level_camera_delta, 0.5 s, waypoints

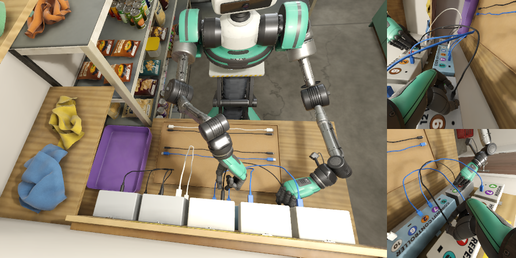R 4 667 101, -38 69 -62, 91 40 -12, 1, tips 15 35 124, 16 59 125, 6 44 74, -10 40 66, -22 39 60. L 223 827 56, -25 72 -64, 97 24 -10, 16, tips 15 -25 125, 16 -68 125, 6 -43 74, -10 -40 66, -21 -39 60. Base. Camera 1034, -13 90 41, 99 14 0

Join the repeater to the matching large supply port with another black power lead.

R499499496500500500499t501506498i501494499m500500499r500500500l501500499 L500500500500500500499t500500500i500500500m500500500r500500499l500500500 B500500500
